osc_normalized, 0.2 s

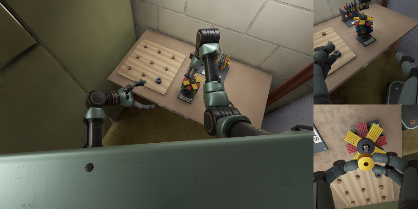R 558 -227 179, 1 1 -100, -72 69 0, 21, tips 0 -20 129, 12 18 131, -12 18 131. L 443 19 204, 32 -83 -47, -95 -31 -9, 114, tips 0 66 146, 12 -64 147, -12 -65 146. Base. Head -4 66. Camera 114 -4 809, 41 -3 -91, -7 -100 0

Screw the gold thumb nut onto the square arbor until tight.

[-0.036, -0.034, -0.080, 0.008, 0.015, 0.000, 0.90, 0.000, 0.000, 0.000, 0.000, 0.000, 0.000, 0.000, 0.000, 0.000, 0.000, 0.000, 0.000, 0.000, 0.000, 0.000, -0.81, 0.000, 0.000, 0.000, 0.000, 0.000, 0.000, 0.000, 0.000, 0.000, 0.000, 0.000, 0.000, 0.000, 0.000]
